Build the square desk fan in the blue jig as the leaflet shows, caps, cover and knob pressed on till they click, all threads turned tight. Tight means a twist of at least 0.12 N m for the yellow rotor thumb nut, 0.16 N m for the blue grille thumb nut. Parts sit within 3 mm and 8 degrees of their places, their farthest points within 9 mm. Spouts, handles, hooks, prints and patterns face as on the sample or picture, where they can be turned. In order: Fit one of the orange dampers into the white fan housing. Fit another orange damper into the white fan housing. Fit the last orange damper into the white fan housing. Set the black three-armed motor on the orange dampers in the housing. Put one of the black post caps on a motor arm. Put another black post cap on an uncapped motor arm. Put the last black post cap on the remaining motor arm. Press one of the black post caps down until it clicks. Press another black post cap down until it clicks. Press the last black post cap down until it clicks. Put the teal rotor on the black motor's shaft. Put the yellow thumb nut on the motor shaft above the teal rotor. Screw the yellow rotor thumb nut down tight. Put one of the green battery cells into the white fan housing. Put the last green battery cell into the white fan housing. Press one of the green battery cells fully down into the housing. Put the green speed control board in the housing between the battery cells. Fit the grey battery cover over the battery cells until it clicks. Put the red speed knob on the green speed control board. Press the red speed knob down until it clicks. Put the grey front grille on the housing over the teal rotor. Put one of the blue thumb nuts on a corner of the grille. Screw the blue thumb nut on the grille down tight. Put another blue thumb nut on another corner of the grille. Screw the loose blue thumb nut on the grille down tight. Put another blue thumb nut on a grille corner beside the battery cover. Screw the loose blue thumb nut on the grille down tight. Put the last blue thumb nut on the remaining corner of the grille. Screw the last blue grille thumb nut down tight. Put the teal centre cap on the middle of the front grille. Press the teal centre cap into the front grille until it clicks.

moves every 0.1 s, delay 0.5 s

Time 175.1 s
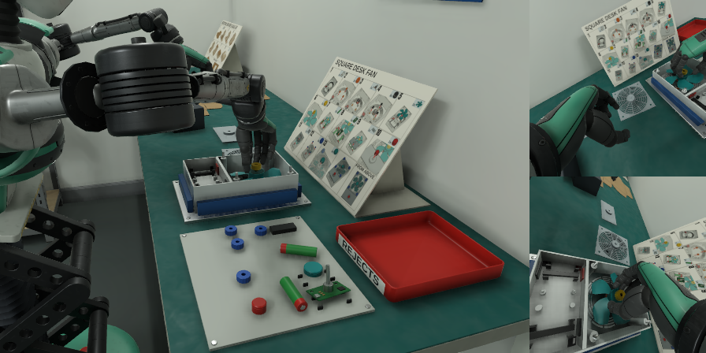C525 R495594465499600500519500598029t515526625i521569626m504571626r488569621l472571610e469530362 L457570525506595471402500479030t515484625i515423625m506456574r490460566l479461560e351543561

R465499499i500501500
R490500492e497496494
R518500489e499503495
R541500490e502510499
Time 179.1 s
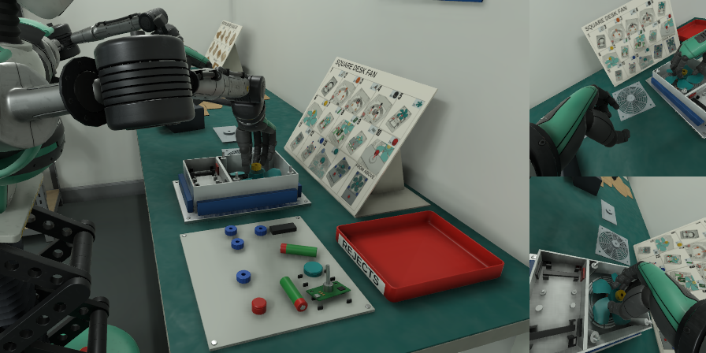C525 R497594465499600500519500598029t515526625i522570626m504569625r487569622l472571610e469530363 L457570525506595471402500479030t515484625i515423625m506456574r490460566l479461560e351543561

hold
hold
R500500500
hold
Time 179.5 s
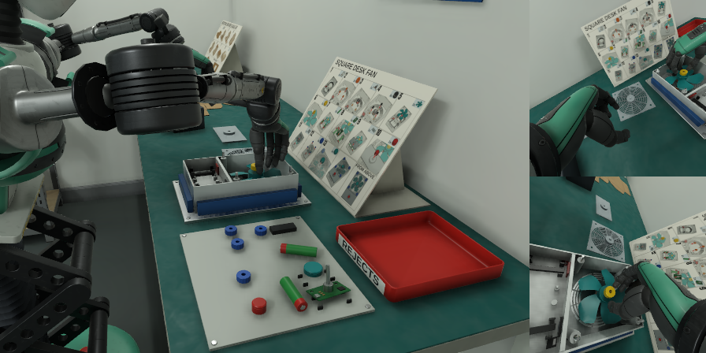C525 R497595467499600500519500598027t515526625i521568625m504568625r487569622l472571610e470531365 L457570525506595471402500479030t515484625i515423625m506456574r490460566l479461560e351543561

R488499501
R468500503e497489499
R466500501e496488497
R486499495e497495495
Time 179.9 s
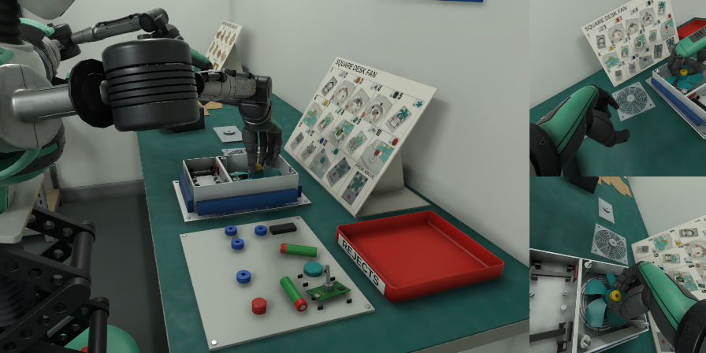C525 R495595467499600500519500598027t515526625i521568625m504568625r487569622l472571610e469530365 L457570525506595471402500479030t515484625i515423625m506456574r490460566l479461560e351543561

R517499490e499505493
R541501489e502511497
R547500493
R538501498
